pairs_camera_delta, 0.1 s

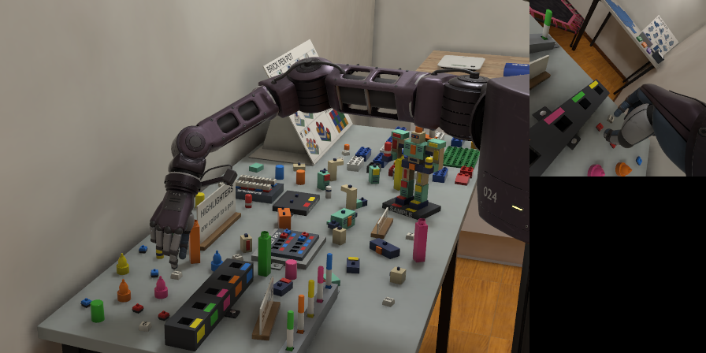R -152 144 1426, -4 93 35, -25 33 -91, 14, tips 13 21 104, 12 58 105, 6 37 63, -9 34 55, -18 33 50. Base. Camera 1519, 1 -94 -35

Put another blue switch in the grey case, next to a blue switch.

position x=-16 y=-7 z=+32 rotation rx=-0.2 ry=+15.7 rz=+5.2 thumb thumb_x=+0 thumb_y=+0 thumb_z=+0 index index_x=+0 index_y=+0 index_z=+0 middle middle_x=+0 middle_y=+0 middle_z=-1 ring ring_x=+0 ring_y=+0 ring_z=+0 little little_x=+0 little_y=+0 little_z=+0 | base forward=+0 left=+0 turn_left=+0.0
